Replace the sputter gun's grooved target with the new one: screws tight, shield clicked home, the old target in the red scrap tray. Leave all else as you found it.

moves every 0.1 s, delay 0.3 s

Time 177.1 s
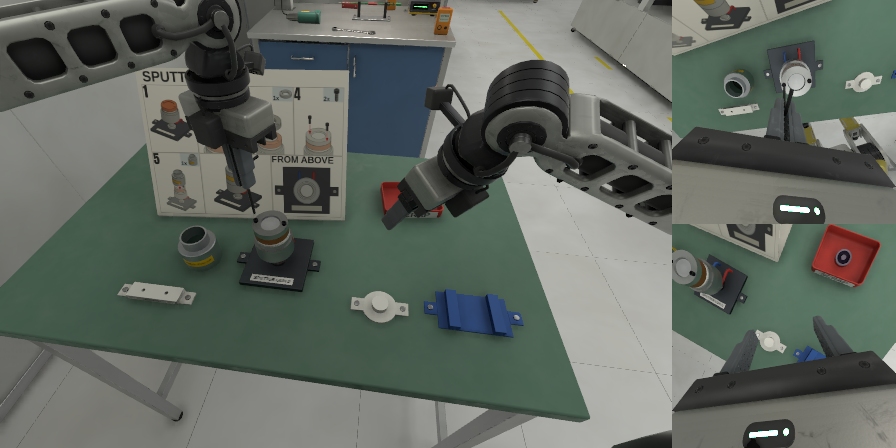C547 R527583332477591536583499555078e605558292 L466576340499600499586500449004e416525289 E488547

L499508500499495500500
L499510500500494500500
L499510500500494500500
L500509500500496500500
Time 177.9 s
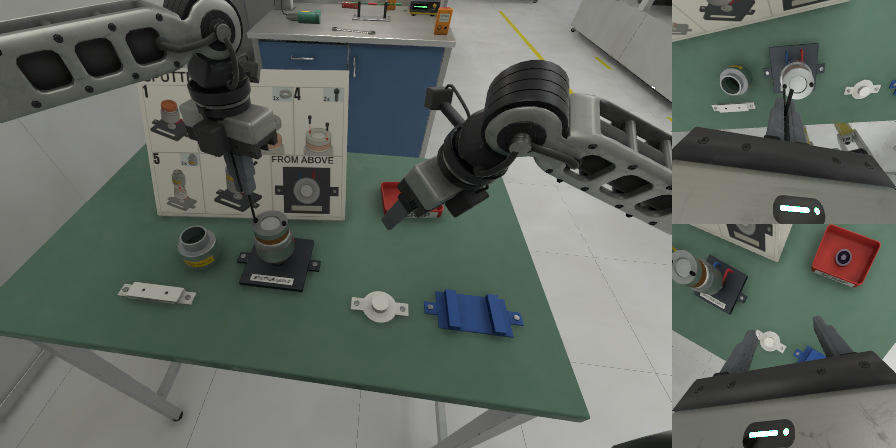C547 R527583332477591536583499555078e605558292 L466580340499600498591500458004e416527289 E488547

hold
L500500500500523500500
L500500500500546500500
L500500500500556501500
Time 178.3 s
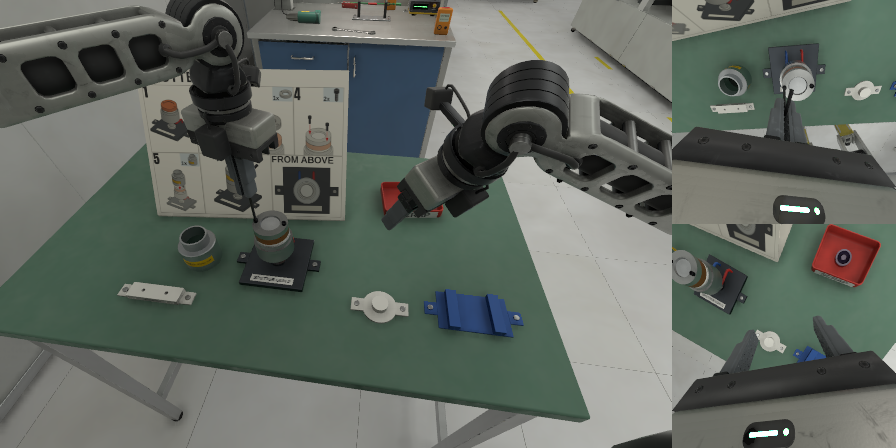C547 R527583332477591536583499555078e605558291 L466581340499600498591500458004e416527289 E488547

L500500500500557501500
L500500500500557501500
L500500500500553500500
L500500500500534500500
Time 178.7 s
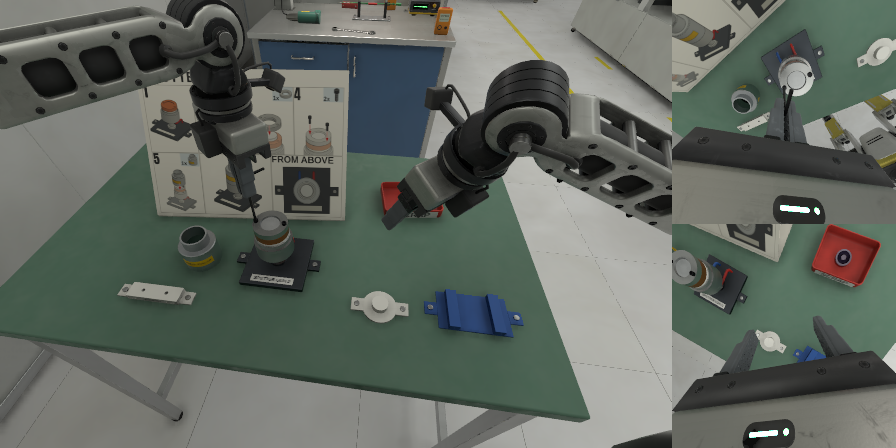C547 R528583332477591536583499555078e605558291 L466581340499600499556500417004e416528289 E488547

hold
L500500500500503501500
hold
hold
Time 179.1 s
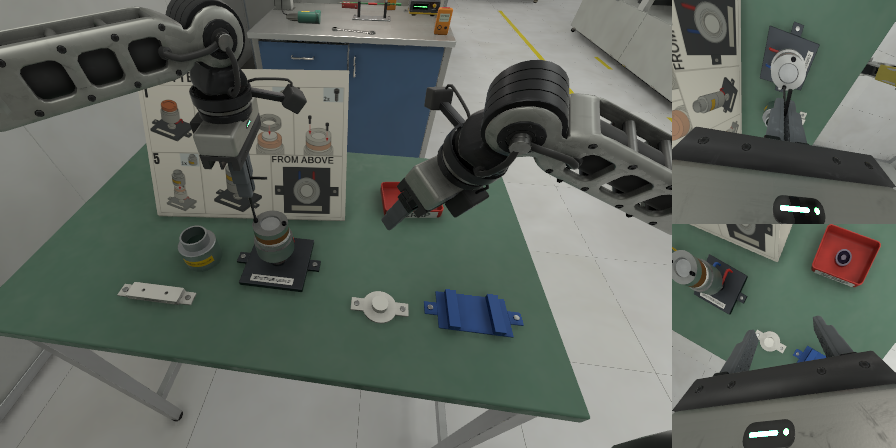C547 R527583332477591536583499555078e605558291 L466581340498600500491500400004e415528289 E488547

L500500500500518500500
L500500500500533500500
L500500500500526500500
hold
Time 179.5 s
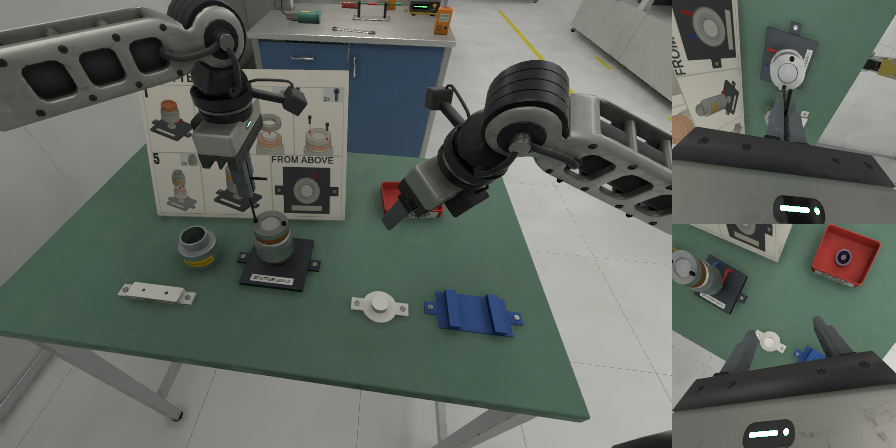C547 R527583332477591536583499555078e605558291 L466581340498600500488500401004e416528289 E488547

hold
hold
L500500500501513500500
L500500500501524500500
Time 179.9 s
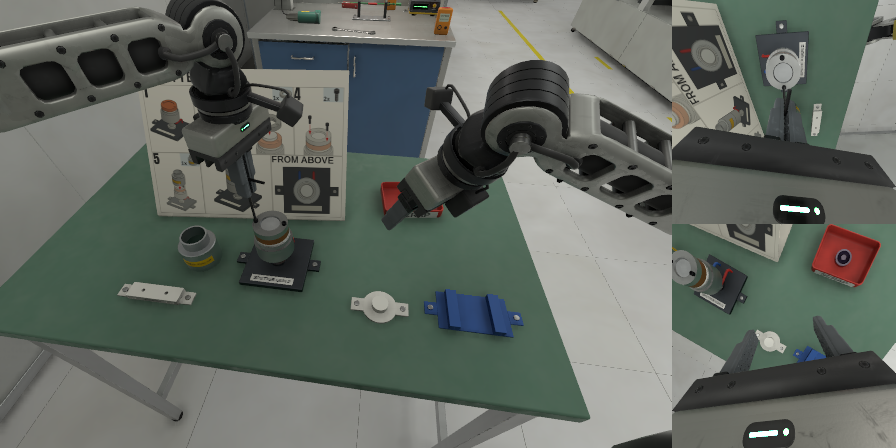C547 R527583332477591536583499555078e605558291 L466581340498600501458500409004e415528289 E488547

L500500500500519500500
hold
hold
L500500500501501500500
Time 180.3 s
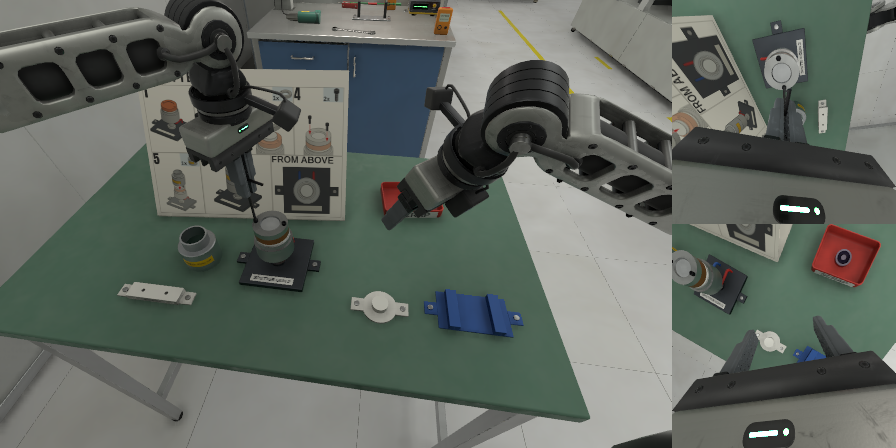C547 R527583332477591536583499555078e605558291 L466581340499600501444500417004e415528289 E488547

L500500500501503500500
L500500500501514500500
L500500500501523500500
L500500500501518500500
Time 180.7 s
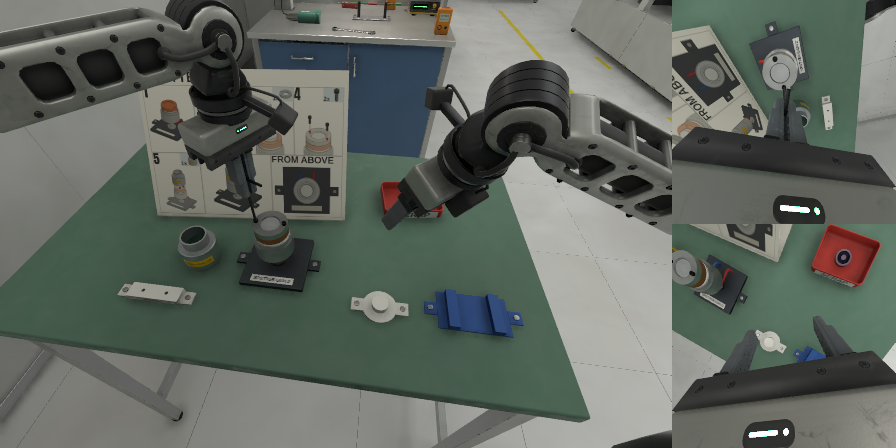C547 R527583332477591536583499555078e605558291 L466581340498600501439500421004e415528289 E488547

hold
hold
L500500500500490500500
L500499500500480500500
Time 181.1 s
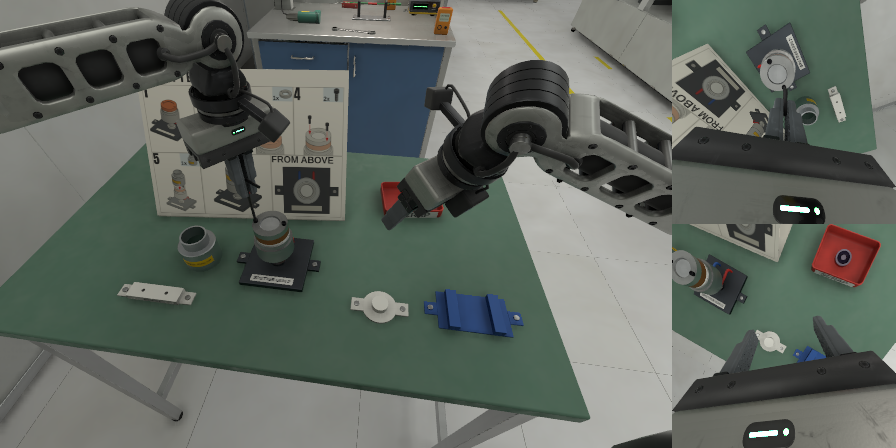C547 R527583332477591535583499555078e605558291 L466581340498600501423500436005e415528289 E488547

L501497500501480499500
L501495500501482499500
L504494499500474500500
L508496499500464500500
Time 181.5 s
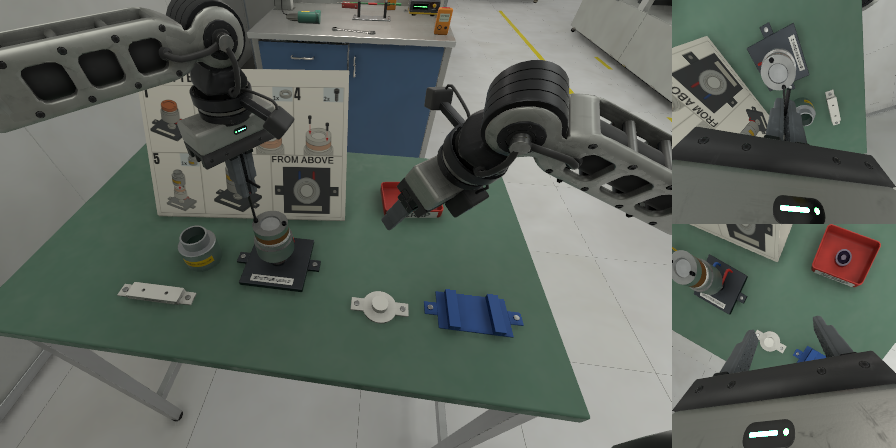C547 R527583332477591536583499555078e605558291 L466581340498600501433499426004e415528289 E488547

L513500499500459500500
L518501498500458500500
L520500497500458500500e514497505
L519500497500458500500e513494504
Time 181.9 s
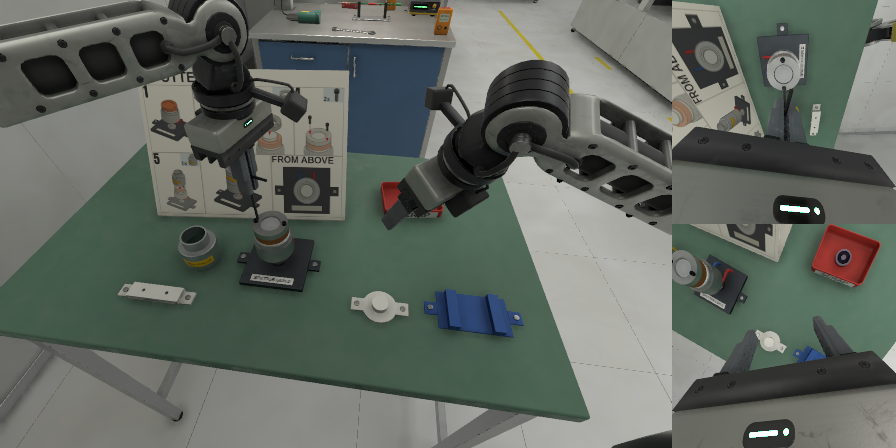C547 R527583332477591536583499555078e605558292 L467579340498600501467500406004e416527290 E488547

L515500497501458499500e510497504
L510501498501461499500
L505503499500476500500
L502505500
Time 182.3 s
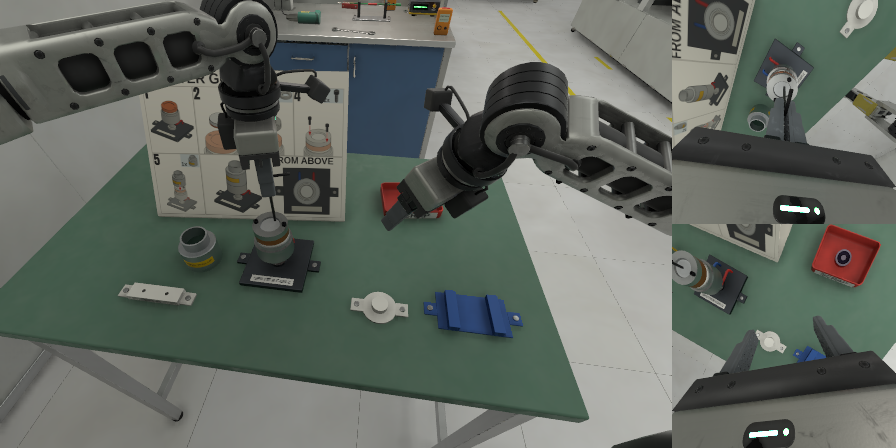C547 R527584332477591536583499555078e605558291 L474580339498600499520500402004e422527292 E488547

L500504500500499500500
hold
hold
L500503500500496500500
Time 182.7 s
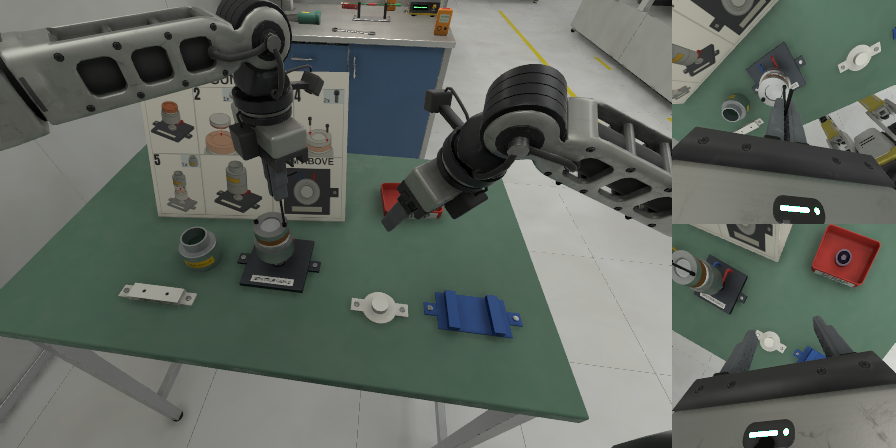C547 R527584332477591536583499555078e605558291 L478581339498600499561500421004e424527292 E488547

L501502501500493500500
L501503501500499500500
L500503501500505500500
L500503500500505499500
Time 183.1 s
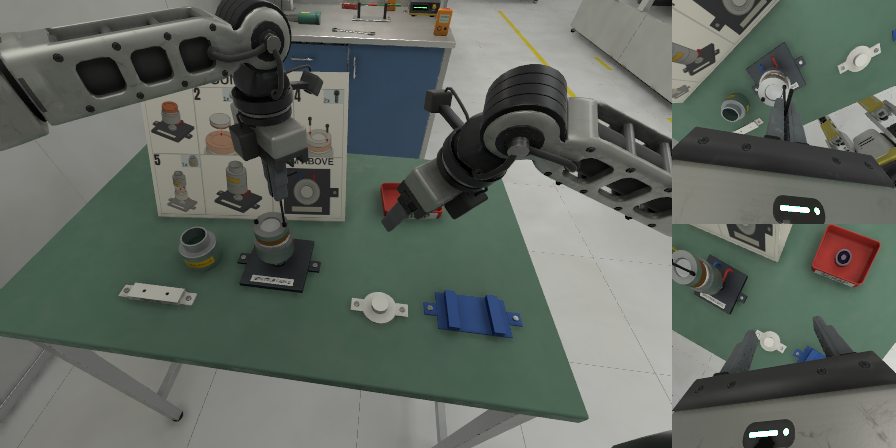C547 R527584332477591536583499555078e605558291 L478581339498600499562500421004e424527292 E488547

hold
hold
L500503500499501500500
hold
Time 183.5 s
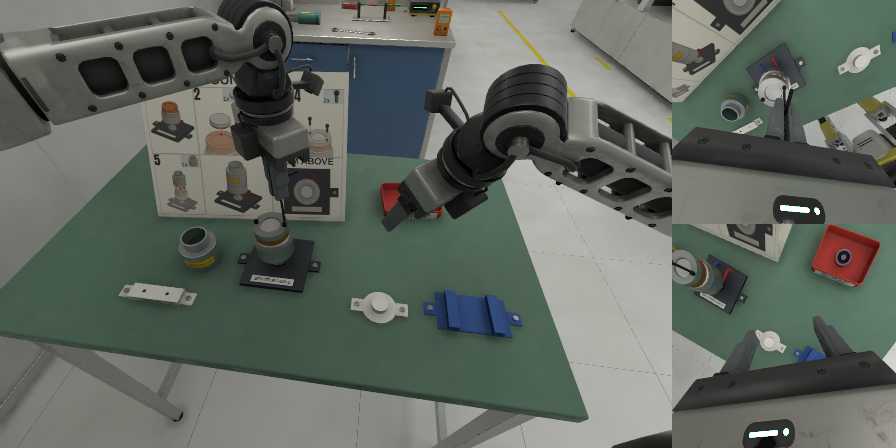C547 R527584332477591536583499555078e605558291 L478581339498600499562501422004e424527292 E488547

hold
L499503499500493500500
L498503499500488500500
L499503499500497500500
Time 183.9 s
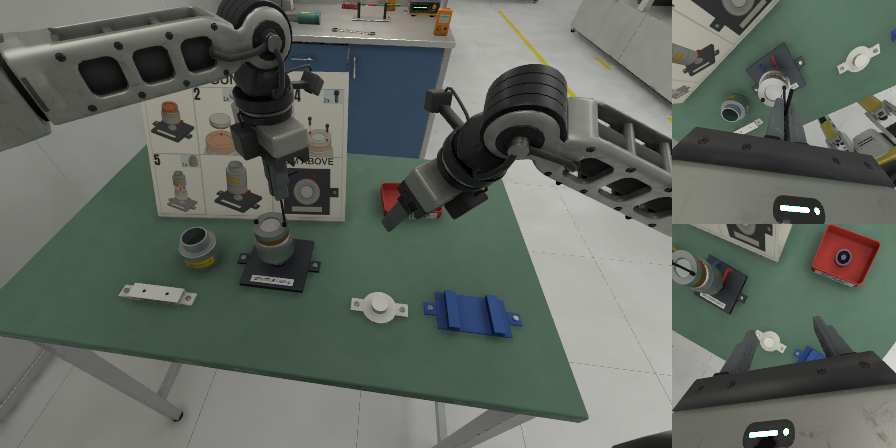C547 R527584332477591536583499555078e605558291 L478581339498600499561500421004e424527293 E488547

L500503499499511500500
L500503500499518500500
L500503501499517500500
L499503501500504500500
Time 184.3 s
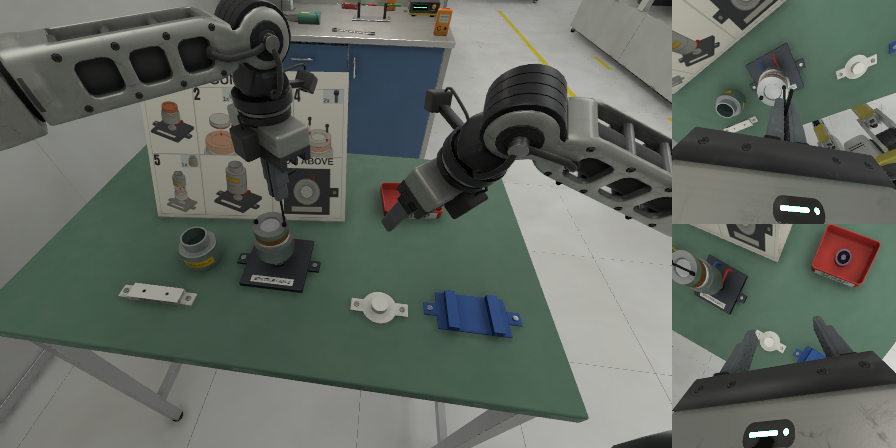C547 R527584332477591536583499555078e605558291 L478581339499600499568500427004e424527292 E488547

L498503501500491500500
L498503501500491500500
L499503500
L499503500500499501500
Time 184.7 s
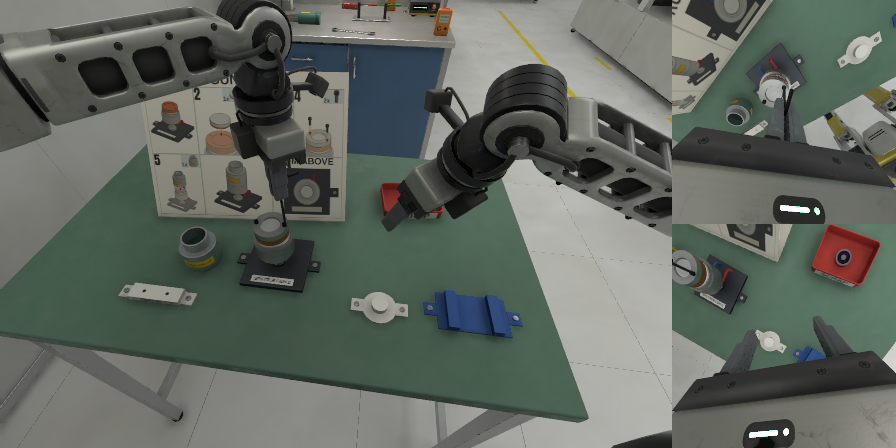C547 R527584332477591536583499555078e605558291 L478581339499600499554500416004e424527292 E488547

hold
L499503500
hold
L499502500
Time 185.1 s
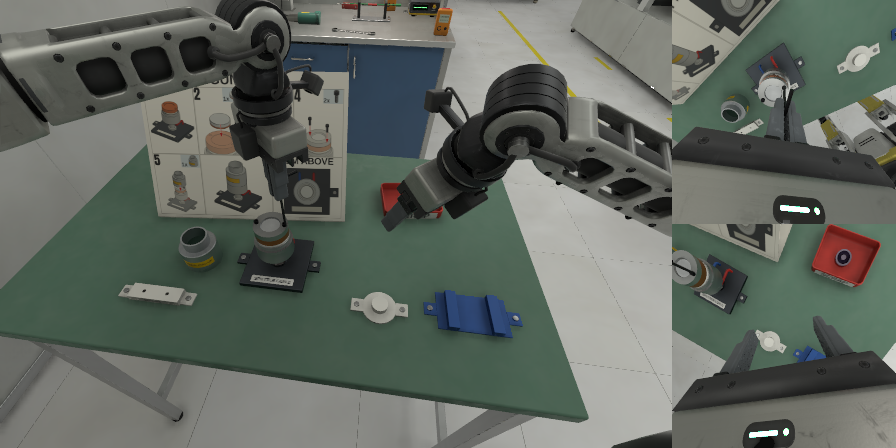C547 R527584332477591536583499555078e605558291 L478581339499600499561500421004e424527292 E488547

L499498500
L499492500
L499487500
L500487500
L500492500
hold
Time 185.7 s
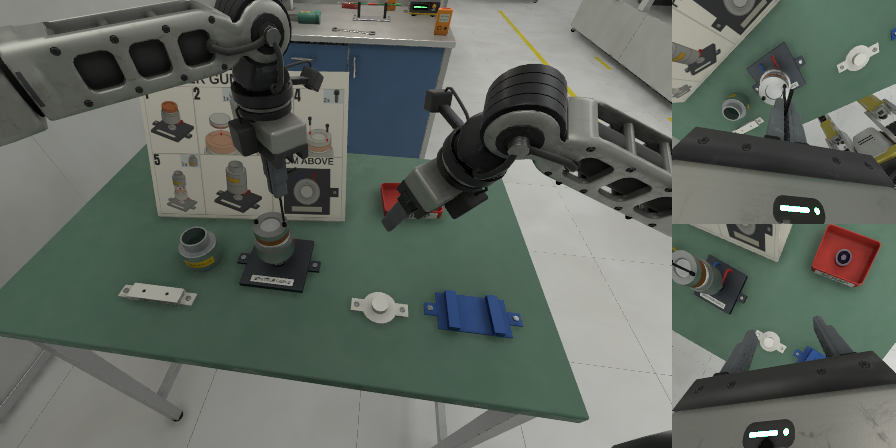C547 R527584332477591535583499555078e605558291 L478579339498600499561500421004e424527292 E488547

hold
hold
L500504500500499500500
L500508500499498500500
L500510500
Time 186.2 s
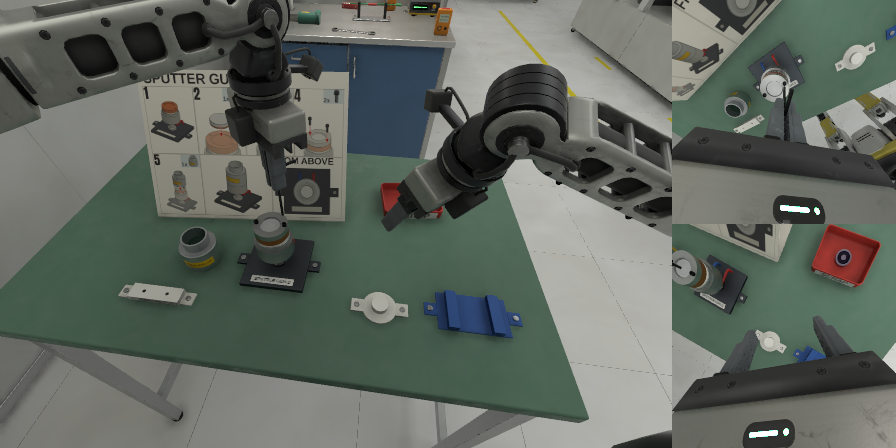C547 R527584332477591536583499555078e605558291 L478576339498600499561500421004e424525292 E488547

L500510500500499500500
L500509500
L499507500
L499504500
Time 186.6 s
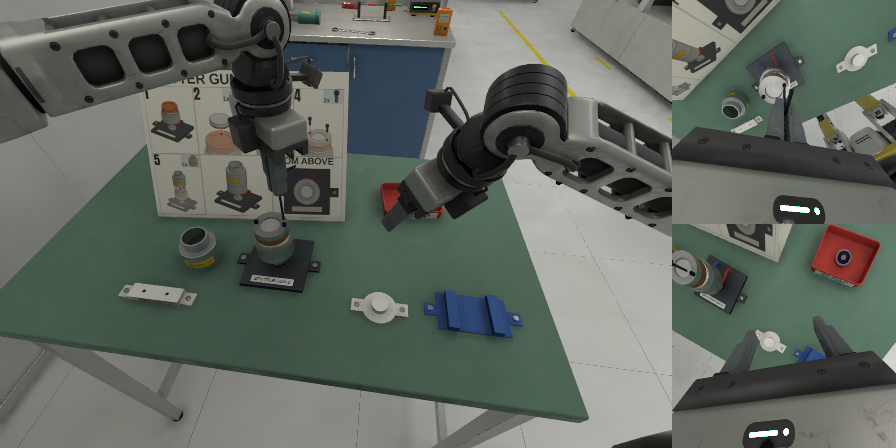C547 R527584332477591536583499555078e605558291 L478579339498600498563500422004e425526292 E488547

hold
hold
hold
L500500501500522501500
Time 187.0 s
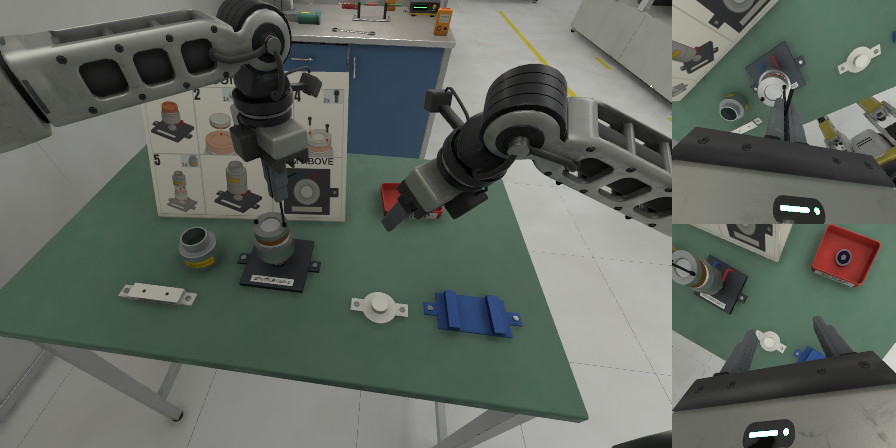C547 R527584332477591536583499555078e605558291 L478582339498600498563500422004e424528292 E488547

L500500501500544501500
L500500500500553500500
L500500500500554500500
L500500500500555500500
L500500501500555501500
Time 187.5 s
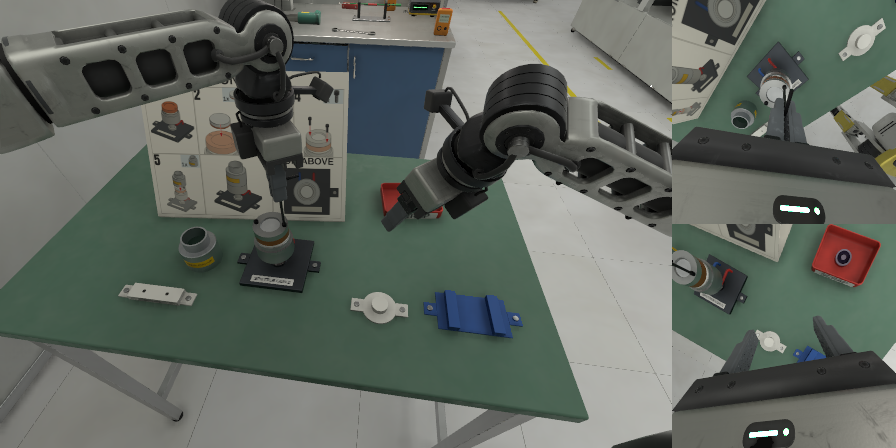C547 R527584332477591536583499555078e605558291 L478582339497600499536500407004e424528293 E488547

L500500501500555501500
L500500500500551501500
L500500500500533500500
hold
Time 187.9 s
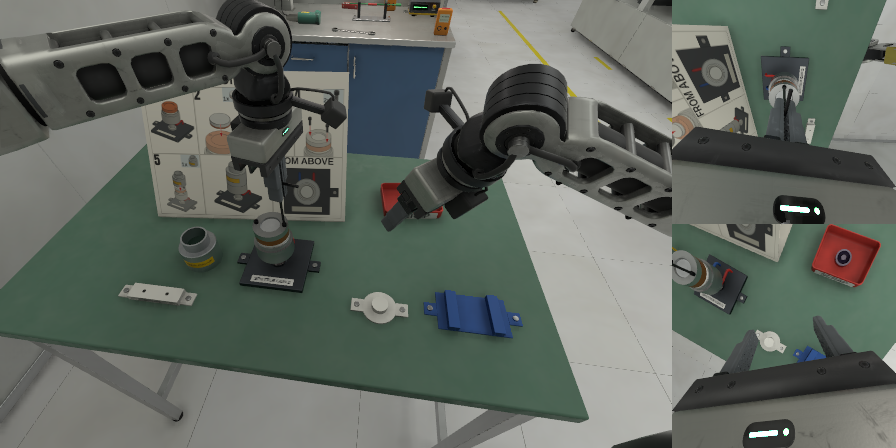C547 R527584332477591536583499555078e605558291 L478582339498600501458500409004e423528292 E488547

L501500500501503501500
hold
hold
L500500500500518500500
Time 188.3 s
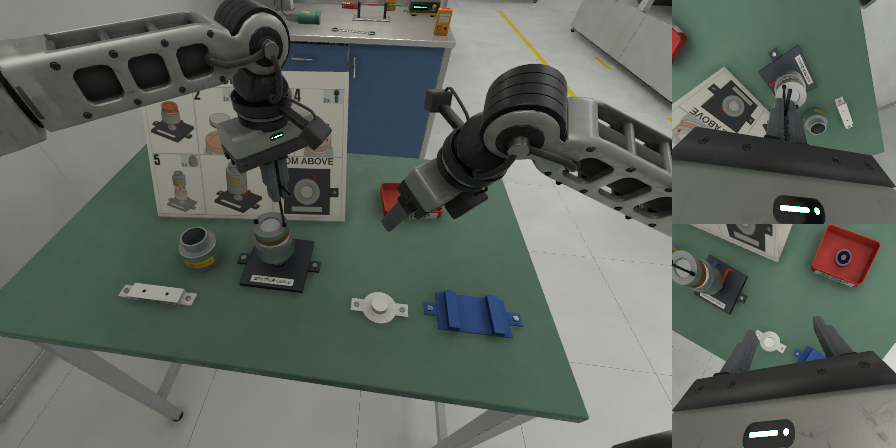C547 R527584332477591536583499555078e605558291 L478582339498600502421500439004e423528292 E488547

L500500500500533500500
L500500500500526500500
hold
hold
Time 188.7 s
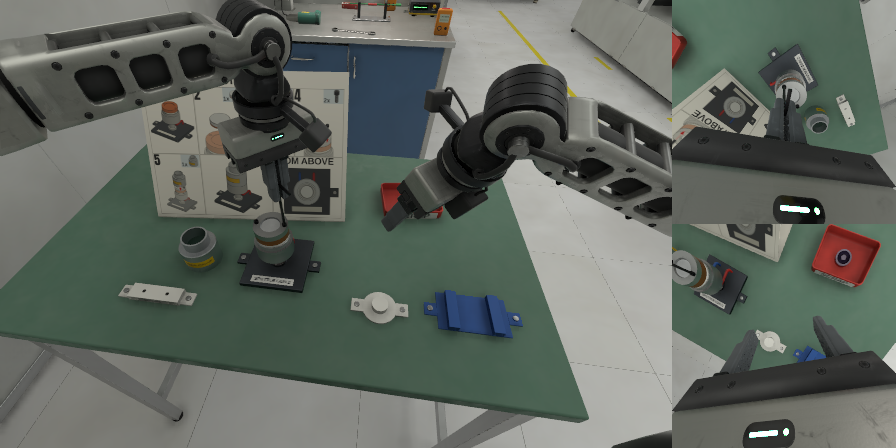C547 R527584332477591536583499555078e605558291 L478582339498600502415500447004e423528292 E488547

hold
L501500500501519500500
L501500500500533500500
L500500500500525500500
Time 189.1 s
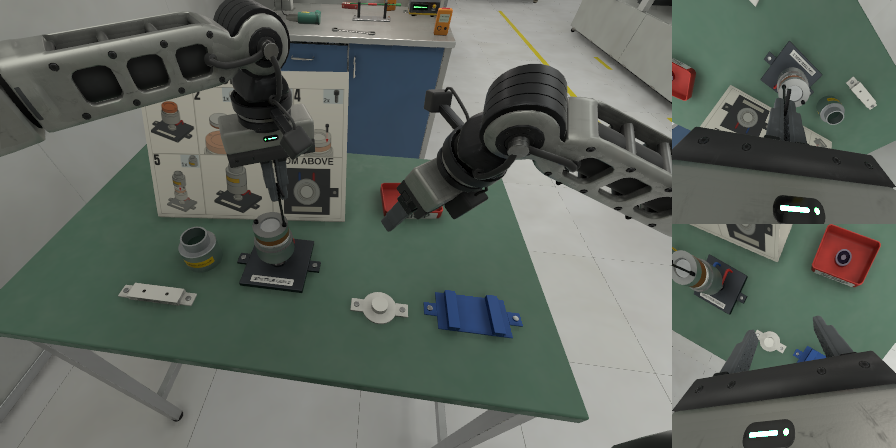C547 R527584332477591536583499555078e605558291 L478582339499600503406500467004e423528292 E488547

L500500499500511499500
hold
hold
R496497498494507504460 L500500499500490499500
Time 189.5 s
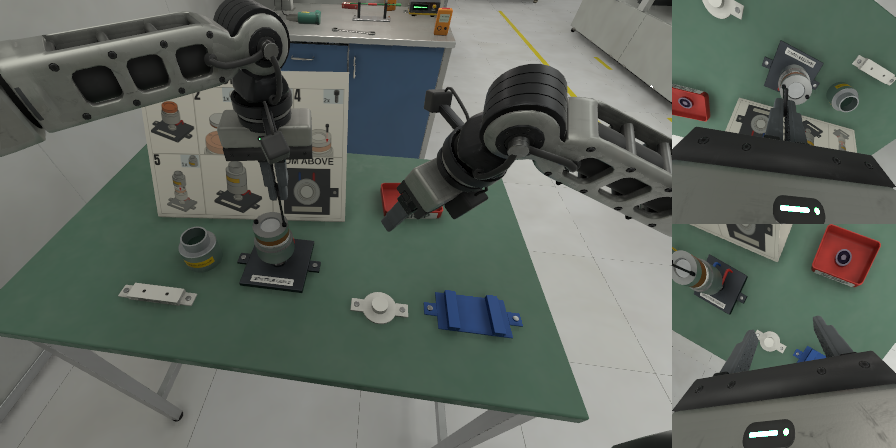C547 R527584332477591536583499555078e605558291 L478582339499600503400499496005e423528292 E488547

R491494496487514507460 L500499499500479499500
R486490494481519510462 L500496499500479499500
R483488493477524512500 L500491499500484499500
R481487493475526514500 L501483498501489499500
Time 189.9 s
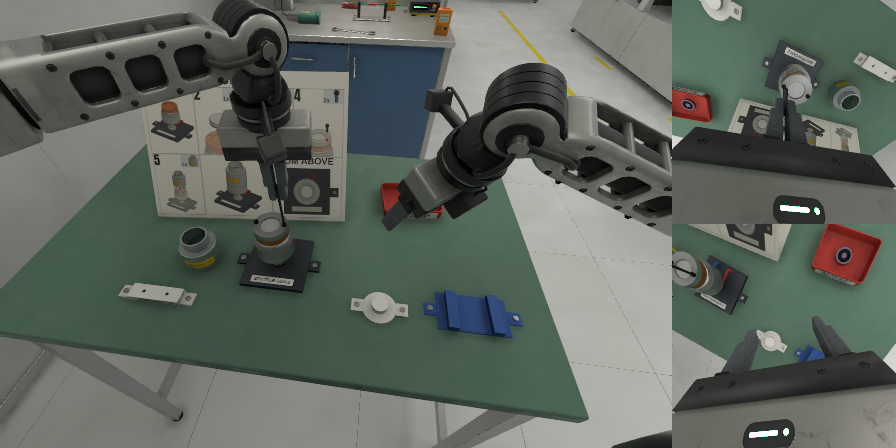C547 R527584332476591533585503552060e604559292 L478582339499600503400499493004e422529292 E488547

R480486492474526514500 L504475494504494498500
R480486492474526514500 L509479483512495496500
R479486494474527513500 L514485472519495493500
R479485494475527513500 L517491465522494490500
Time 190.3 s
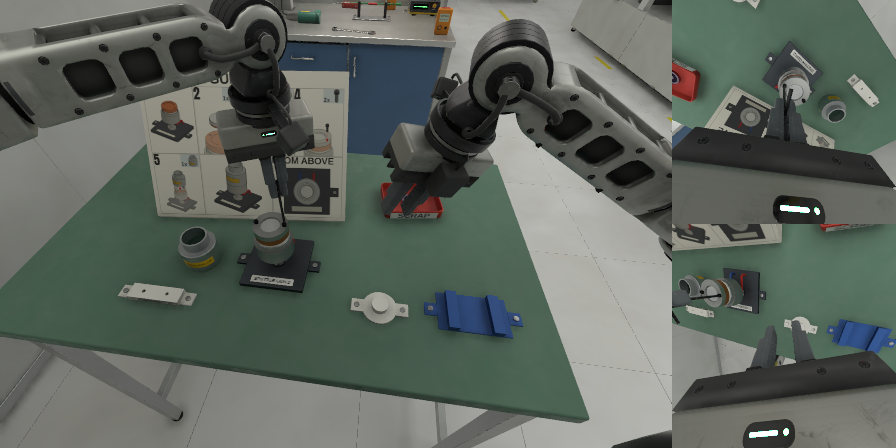C547 R521580329470594515594527522022e597561297 L478580338500600503405501470004e422527291 E488547

R479485495475526513500 L517496465522494489500
R479485496475526514500 L515500472518496491500
R478486496475526513500 L511502480512497493500
R474497495480521511500 L506502489506498496500
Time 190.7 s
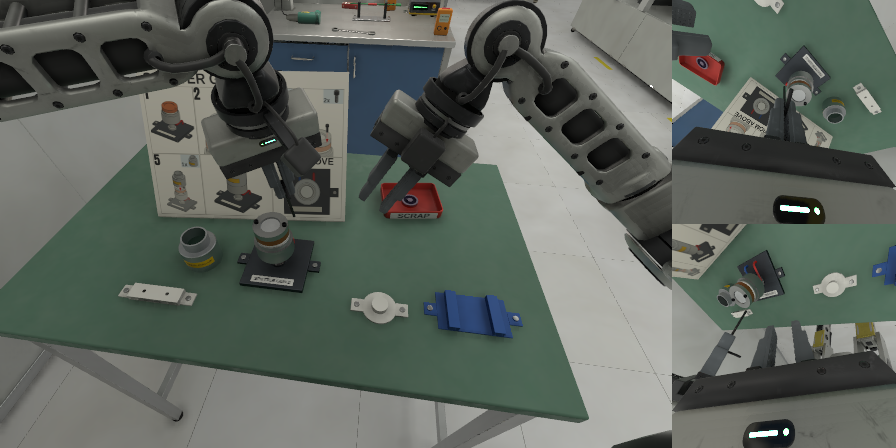C547 R511573326450586493582545465022e591564300 L483571328508595529409519463004e412524287 E488547

R470510495487514507500
R472518495493507504500
R476520496 L500500500499500500500
R481519496 L500500500
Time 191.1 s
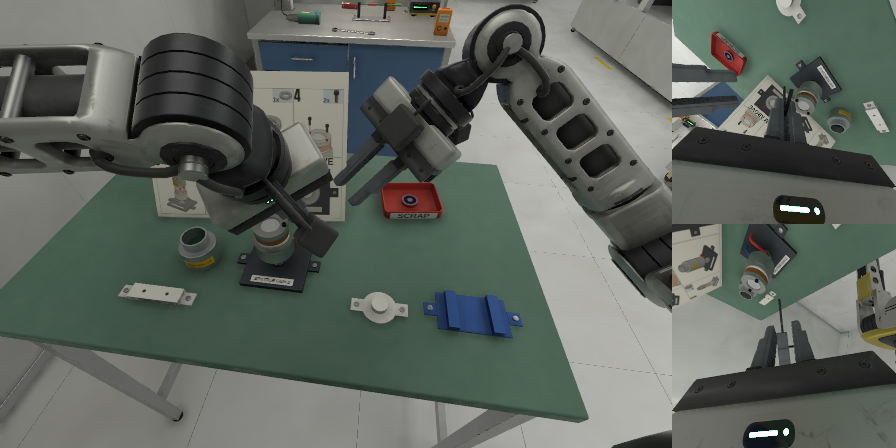C547 R501568324432572487554538425022e589569298 L488571319516586548414535464004e408525285 E488547

R484515497
R491509498
hold
R500500500
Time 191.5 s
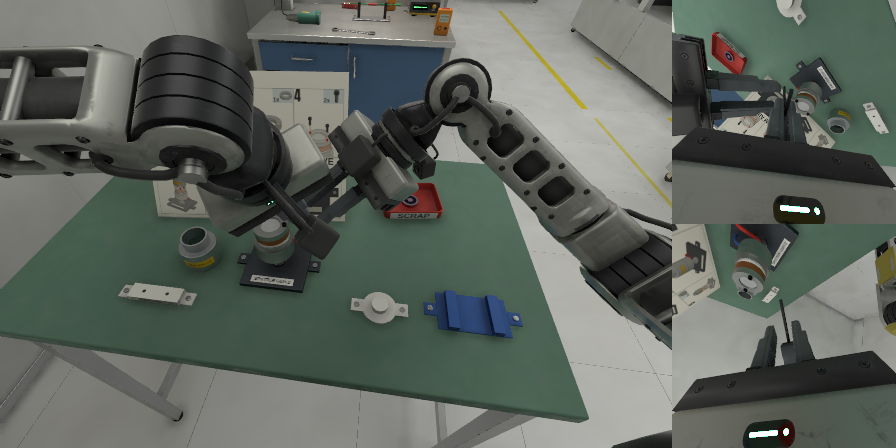C547 R491576322428568487548535420022e584574297 L488571319516587547414535464004e408525285 E488547

hold
R500500501500500500478
hold
hold
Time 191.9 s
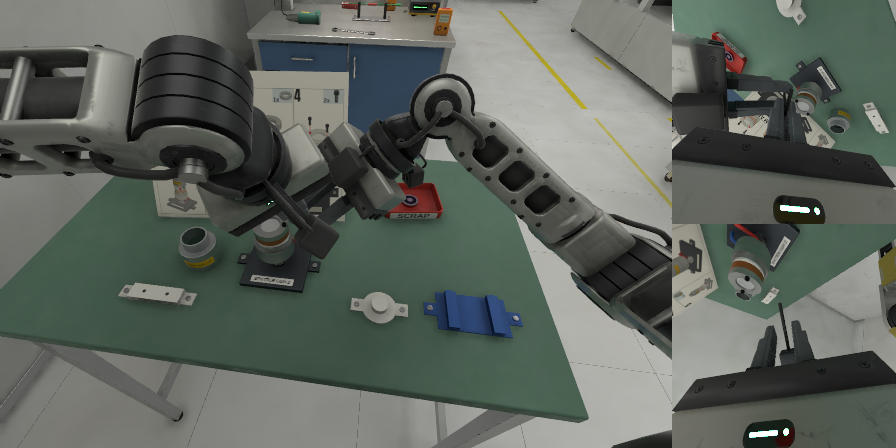C547 R488578322428568487548535420022e582575297 L488572319516587547414535464004e408525285 E488547

hold
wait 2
L500500499500500500515
hold
hold
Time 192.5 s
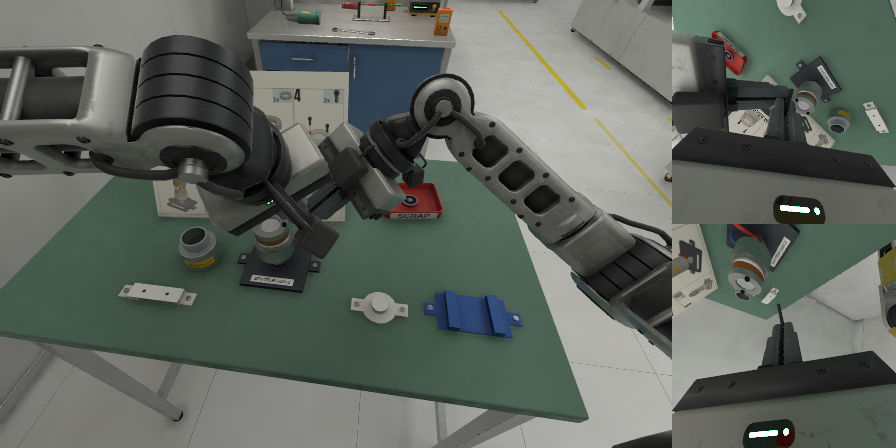C547 R488578322428569487548535420003e582575297 L488571319515587548414535464004e408525285 E488547

L500500500
R500500499 L499495497
L497485492
L496478488
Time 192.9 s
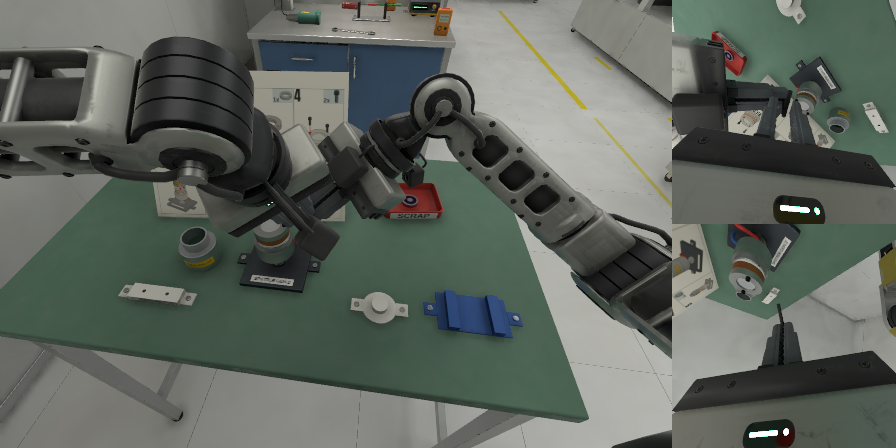C547 R488578322428568487548535420003e582575297 L488571319515587548414535464019e408525285 E488547

L496478488
L497484491
L499492496
hold
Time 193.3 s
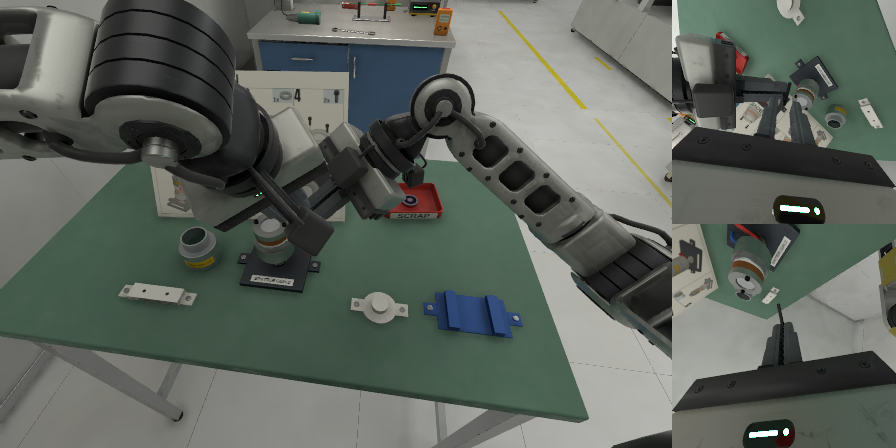C547 R488578322428568487548535420003e582575297 L487565315515586548414535464019e407522284 E488547

hold
hold
R510503498506493499500 L492500502499491496540
R521507496512484499500 L484500504497481490540
R530510494517477499500 L475501506496470485540
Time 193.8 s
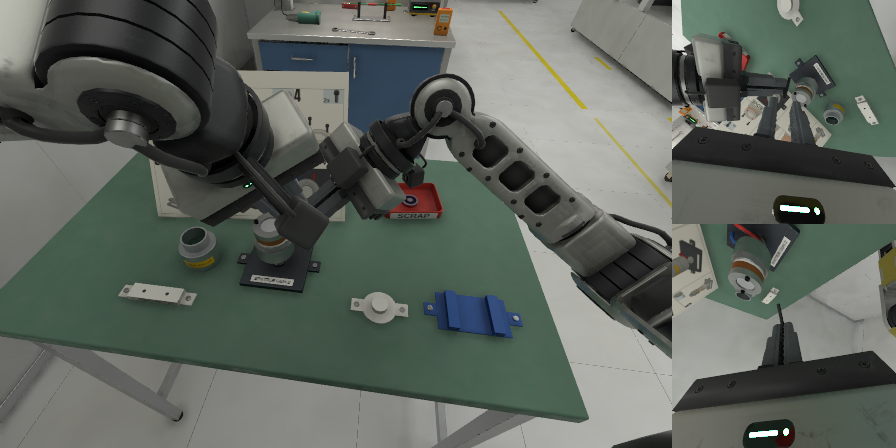C547 R488578322428568487548535420003e582575297 L486562314515587548414535464019e406519283 E488547

R536512492521472499500e523496488 L469501507496463482516
R539513492523470498500e525495486 L466501508496460481500e477508482
R539514492523470498500e526493485 L466503508495459481500
R539514492523470498500 L466507510495459480500
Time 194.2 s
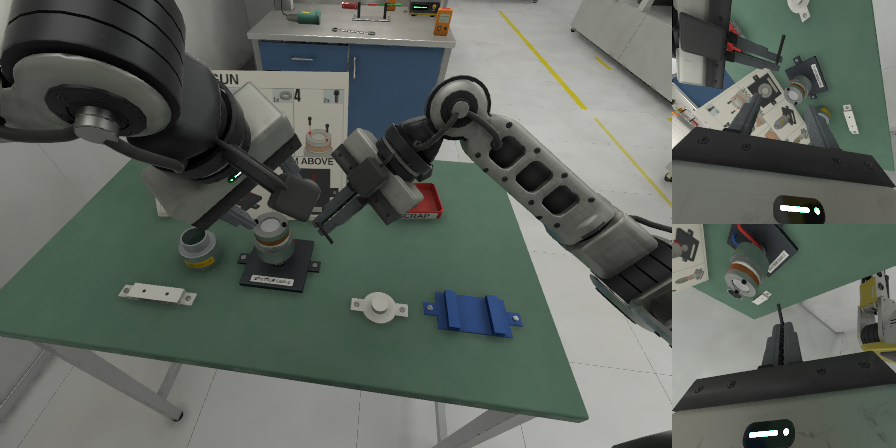C547 R496581321432572484563546437003e588574295 L480562315514586548431544442063e401522280 E488547

R539516492523469498500 L466512512496458480500
R538517493523469498500 L467517513496458480500
R537518493523470499500 L468522514495459480500
R537519493523470499500 L468527516495459480500
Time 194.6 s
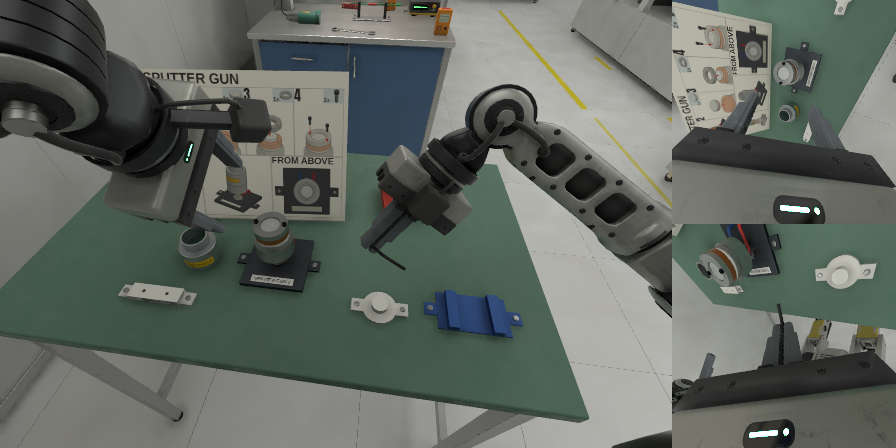C547 R513587317442579482581557488003e599571288 L466563319509586549491550414070e392526273 E488547

R536520493523469498500 L468532518495459481500
R535521494523469498500 L468537520496459481500
R534522494523470498500 L469540520496459481500e495519489
R534523493523470498500 L471542520496460481500
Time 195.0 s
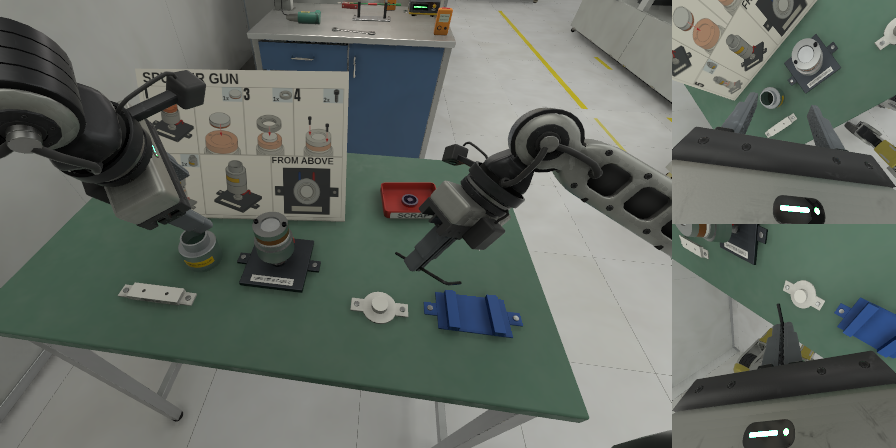C547 R529594314451586487575550543003e611565278 L451572325505588548556537426070e385535266 E488547

R533524493523470499500 L474542518496465483500
R530527495521472499500 L483537513498477489500
R525530496518476499500 L493529508499490495500
R516530497511485499500 L499516504
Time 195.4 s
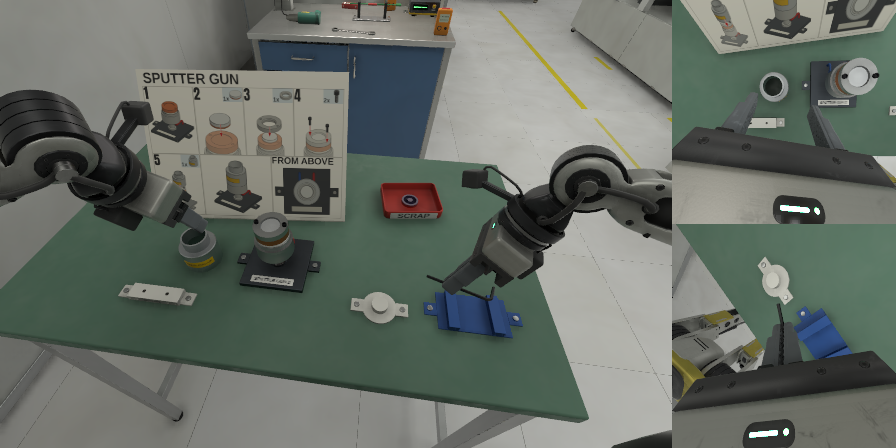C547 R544604311457590496547525585003e622551266 L438590334503590544595510472070e383544261 E488547

R507526499505493499500
R502515499 L501500500
hold
R500500500
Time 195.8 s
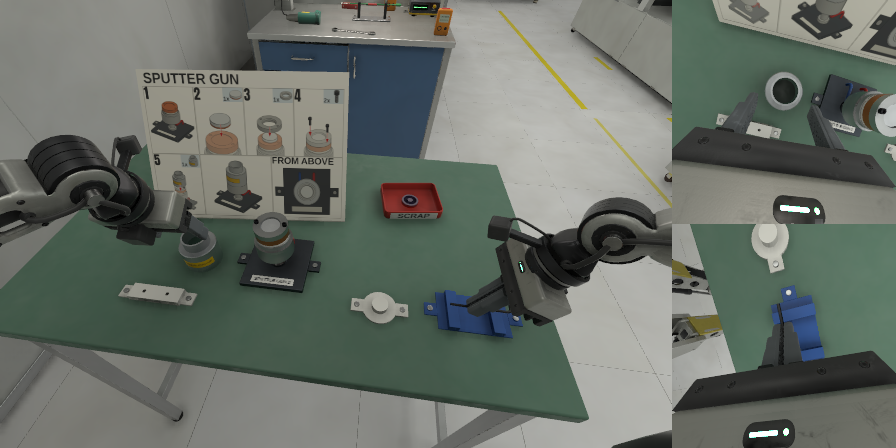C547 R555616309458591505515501599003e626534263 L434602338503591542600499493070e384550260 E488547

hold
R500501500 L500501500500500500494
R500504500 L500507503
R500507500 L500514506
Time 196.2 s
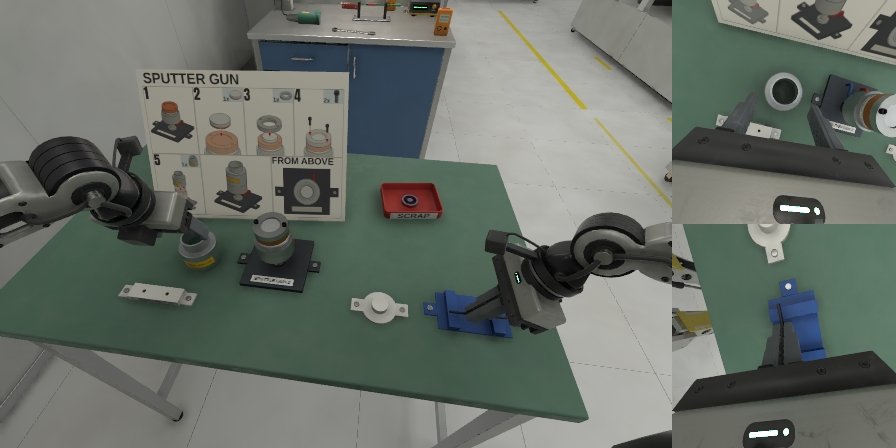C547 R555620309459591506513500599003e626538263 L434602338503591542600500493070e384550260 E488547

R500508500 L501519508
R500508500 L501519509
R500505500 L500518509
L500515507
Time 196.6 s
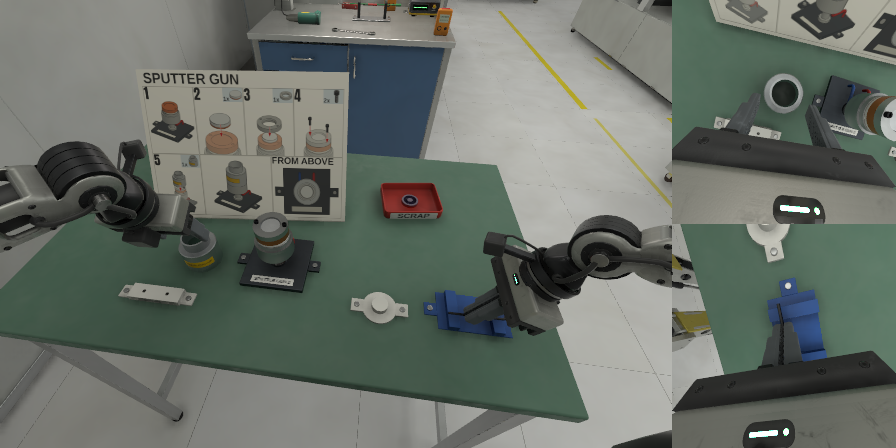C547 R555621309459591506513500599003e625540263 L434604339503591542600500493064e385551261 E488547

L500509504
R500501500500500500500
hold
hold
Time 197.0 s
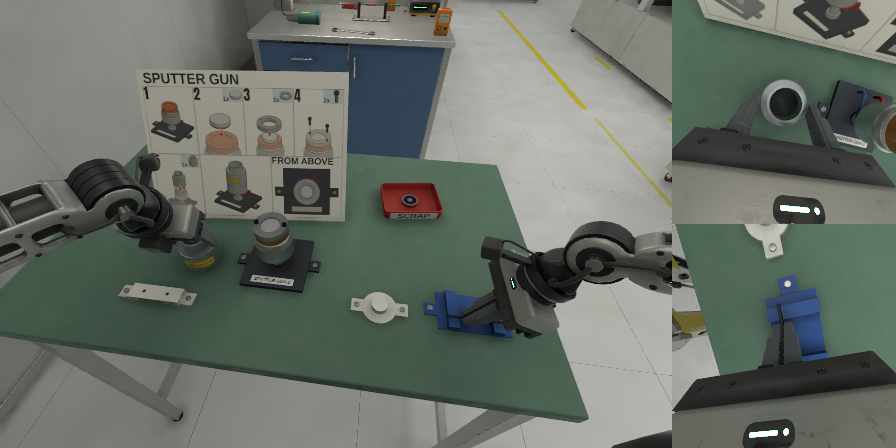C547 R555624309459591506513500599003e625542262 L434613343503591542600500493064e388555263 E488547

R500501500500500500521 L500500500500500500460
L500500500500500500460
L500500500500500500460
L500500500500500500490
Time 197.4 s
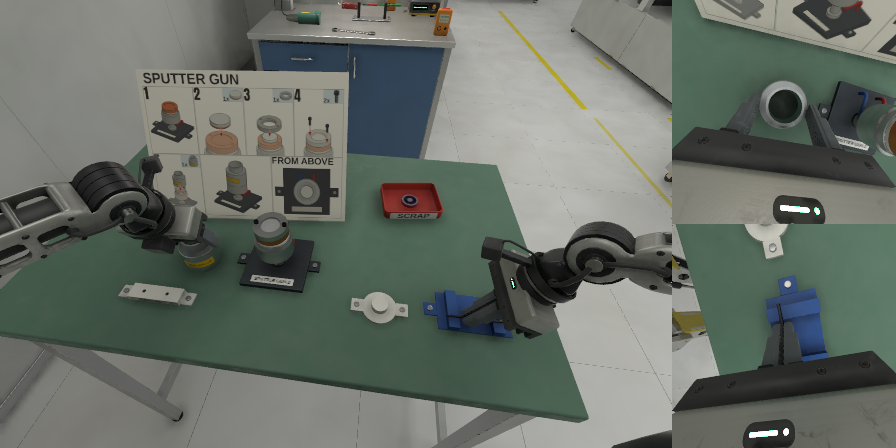C547 R555624309458591506513500599003e625542262 L434614343503591542600500493064e388555263 E488547

R503493500 L500492500500500500490
R508482499 L500479500500500500490
R513470498 L503461500
R515461498 L508447499e497478506
